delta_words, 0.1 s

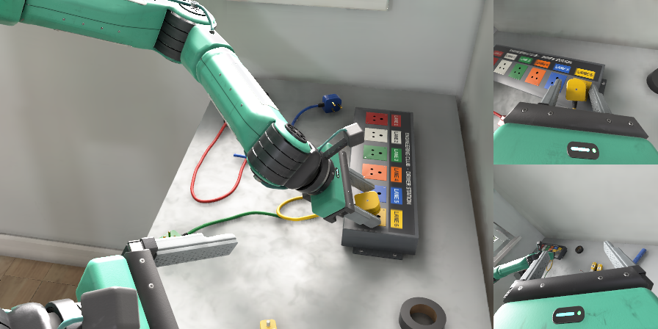R -2 378 305, 82 30 48, 39 32 -86, 110. L 194 649 742, 73 65 21, 2 29 -96, 56. Camera 1514, -1 61 79, 100 1 0

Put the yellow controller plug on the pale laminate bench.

R right 0 L down 1 near 1 tipaway 0 close 40
